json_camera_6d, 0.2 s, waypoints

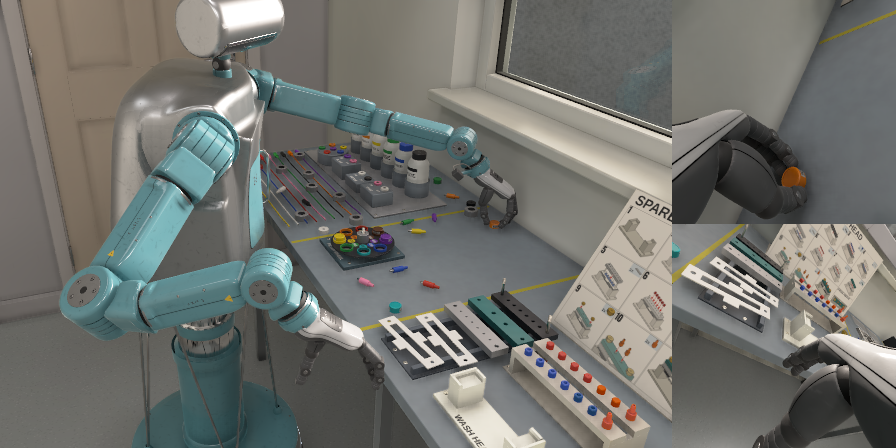R 3 246 995, -1 89 45, 100 1 1, 96, tips 15 -12 123, 23 106 124, 6 106 125. L 409 -7 1602, -1 89 45, -97 -12 21, 21, tips 15 -27 124, 24 -63 126, 7 -64 125. Base. Camera 725, 1 -89 -45
{"right": {"position": [0.003, 0.246, 0.995], "rotation": [-0.010, -0.448, 0.894, 1.000, 0.007, 0.015], "gripper": 0.096, "thumb": [0.015, -0.012, 0.123], "index": [0.023, 0.106, 0.124], "middle": [0.006, 0.106, 0.125]}, "left": {"position": [0.409, -0.007, 1.602], "rotation": [-0.240, 0.434, -0.868, -0.971, -0.119, 0.208], "gripper": 0.021, "thumb": [0.015, -0.027, 0.124], "index": [0.024, -0.063, 0.126], "middle": [0.007, -0.064, 0.125]}, "base": [0.000, 0.000, 0.000]}

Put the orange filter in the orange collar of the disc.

{"right": {"position": [0.004, 0.246, 0.995], "rotation": [-0.010, -0.448, 0.894, 1.000, 0.006, 0.015], "gripper": 0.096, "thumb": [0.015, -0.012, 0.123], "index": [0.023, 0.105, 0.124], "middle": [0.006, 0.106, 0.125]}, "left": {"position": [0.409, -0.008, 1.601], "rotation": [-0.239, 0.434, -0.868, -0.971, -0.119, 0.208], "gripper": 0.004, "thumb": [0.016, -0.037, 0.122], "index": [0.023, -0.059, 0.125], "middle": [0.006, -0.061, 0.124]}, "base": [0.000, 0.000, 0.000]}
